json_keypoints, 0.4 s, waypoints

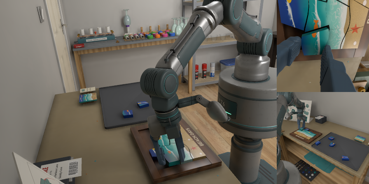R 603 366 50, -20 5 -98, -94 28 20, 43. Base. Camera 856 877 515, -25 -88 -40, -95 30 -8
{"arm": {"points": [626.8, 360.8, 167.7, 632.8, 357.7, 43.9, 574.0, 375.1, 56.4]}, "base": [0.0, 0.0, 0.000]}

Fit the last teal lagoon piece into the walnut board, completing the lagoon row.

{"arm": {"points": [621.7, 356.9, 161.8, 626.3, 354.3, 38.3, 570.7, 370.8, 50.0]}}
